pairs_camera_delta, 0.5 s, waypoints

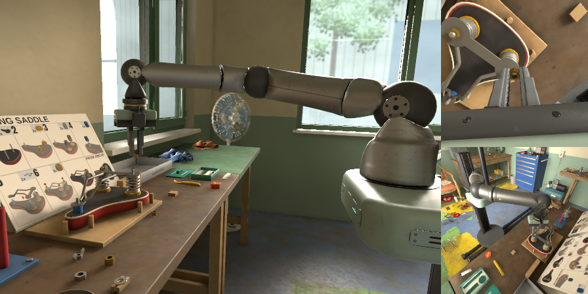R -248 13 831, -4 99 15, 85 -5 52, 12. Base. Camera 313, 3 -99 -15

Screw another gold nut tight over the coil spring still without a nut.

position x=+3 y=+1 z=-24 rotation rx=-0.4 ry=-2.0 rz=-0.7 grip=-4 | base forward=+0 left=+0 turn_left=+0.0
